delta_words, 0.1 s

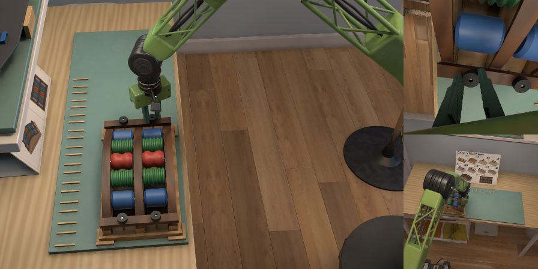R -133 1142 1126, 0 100 0, -88 0 -48, 26. Base. Camera 2001, 1 73 68, 100 -1 0

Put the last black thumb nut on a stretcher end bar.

R left 1 down 2 away 1 cw 20 close 11 B500500500
